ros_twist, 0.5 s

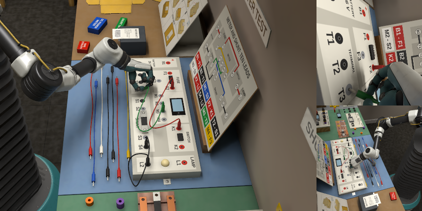R 320 -615 57, -22 -51 -83, 89 -45 3, 1, tips 19 35 106, 20 56 108, 7 46 62, -10 43 56, -22 42 51. Base. Camera -711 -1221 1131, 63 34 -69, 50 -87 3

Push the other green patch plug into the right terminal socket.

twist: {linear: {x: 0.010, y: 0.021, z: 0.009}, angular: {x: -0.16, y: 0.04, z: 0.00}}
gripper: {position: 0.000}
thumb: {thumb_x: 0.000, thumb_y: 0.000, thumb_z: 0.000}
index: {index_x: 0.000, index_y: 0.000, index_z: 0.000}
middle: {middle_x: 0.000, middle_y: 0.000, middle_z: 0.000}
ring: {ring_x: 0.000, ring_y: 0.000, ring_z: 0.000}
little: {little_x: 0.000, little_y: 0.000, little_z: 0.000}
cmd_vel: {linear: {x: 0.000, y: 0.000}, angular: {z: 0.000}}
